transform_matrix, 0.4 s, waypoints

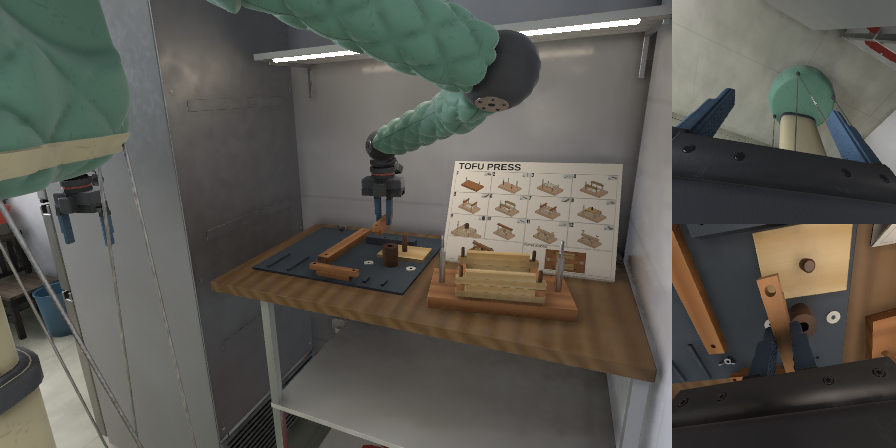R 715 -441 929, 0 0 -100, -13 -99 0, 17. L 366 228 965, 0 0 -100, 0 -100 0, 110. Base. Camera -425 -631 1265, 92 27 -28, 26 -96 -5
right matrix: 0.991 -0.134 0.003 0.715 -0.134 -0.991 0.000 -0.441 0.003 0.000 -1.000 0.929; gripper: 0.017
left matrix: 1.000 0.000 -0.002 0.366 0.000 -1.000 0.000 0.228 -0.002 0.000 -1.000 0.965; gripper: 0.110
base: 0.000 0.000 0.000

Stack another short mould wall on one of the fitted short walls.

right matrix: 0.997 -0.082 0.002 0.625 -0.082 -0.997 0.003 -0.559 0.002 -0.004 -1.000 0.969; gripper: 0.000
